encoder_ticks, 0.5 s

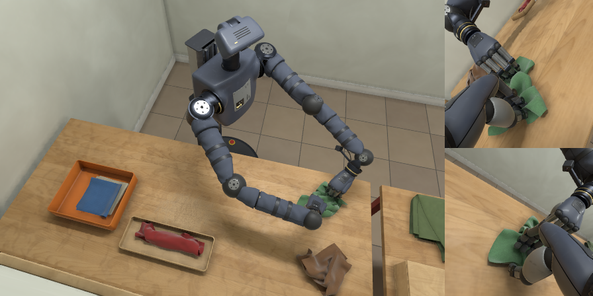R joints 72 26 -71 48 113 -81 -85, 624 -152 20, -2 10 -99, -15 98 10, 30, tips 15 24 124, 21 70 125, 4 70 125, -12 70 121, -28 72 109. L joints 78 -6 -76 9 119 -78 -91, 656 -20 18, -2 -13 -99, 14 98 -13, 0, tips 15 -35 126, 23 -50 125, 3 -49 127, -13 -47 122, -28 -49 109. Torso joints 617. Base. Camera 627 -724 1219, -35 40 -85, 76 64 -1
2863,2349,1242,2594,3338,1130,1086,30,15,24,124,21,70,125,4,70,125,-12,70,121,-28,72,109,2935,1975,1178,2154,3397,1161,1008,0,15,-35,126,23,-50,125,3,-49,127,-13,-47,122,-28,-49,109,617,0,0,2048

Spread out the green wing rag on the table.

2857,2346,1250,2590,3347,1130,1080,18,15,32,123,21,65,124,4,66,124,-12,64,121,-28,66,109,2936,1969,1179,2140,3398,1157,1001,0,17,-55,119,20,-39,121,4,-43,124,-13,-47,122,-28,-49,109,617,0,0,2048
